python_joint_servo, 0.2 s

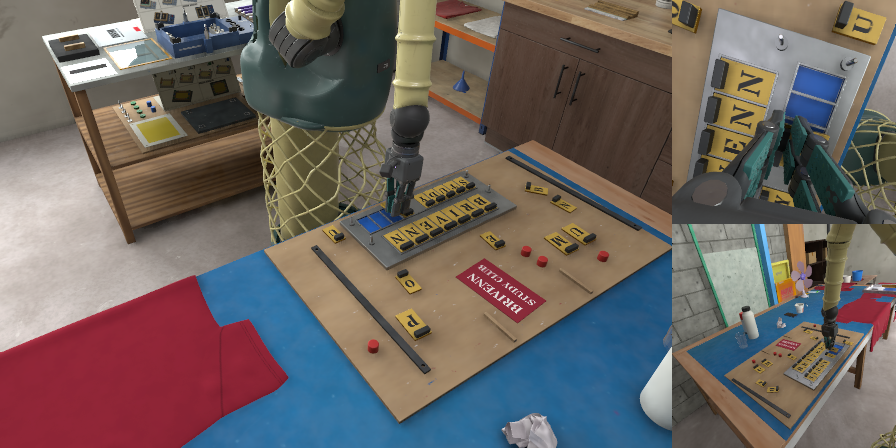R joints 145 -1 -15 135 26 -9 70, 512 -348 69, 3 -11 -99, -96 29 -6, 11. Torso joints 604. Base. Camera 1056 -1213 845, -50 58 -64, 76 65 0
arm.servo_j([2.528, -0.024, -0.267, 2.359, 0.449, -0.159, 1.219])
arm.gripper.move(0.011)
torso.move(0.604)
base.move(0.000, 0.000, 0.000)

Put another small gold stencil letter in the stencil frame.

arm.servo_j([2.514, -0.030, -0.265, 2.358, 0.452, -0.145, 1.222])
arm.gripper.move(0.000)
